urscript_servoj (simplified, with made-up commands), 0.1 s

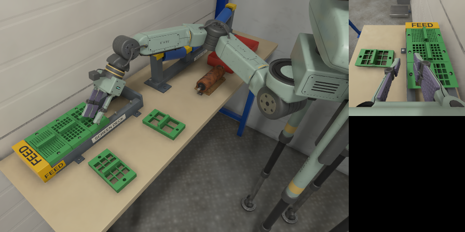R joints 50 99 -81 100 -68 53 -18, 805 168 125, 30 64 -71, 91 -41 2, 32. Torso joints 593. Base. Camera 404 635 682, 18 -68 -71, -96 -26 1
servoj([0.8655, 1.7192, -1.4223, 1.7439, -1.1880, 0.9265, -0.3180])
rq_move(186)
set_torso([0.593])
set_base([0.000, 0.000, 0.0000])

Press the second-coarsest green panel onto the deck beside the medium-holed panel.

servoj([0.8804, 1.7877, -1.4515, 1.8982, -1.2454, 0.8656, -0.1312])
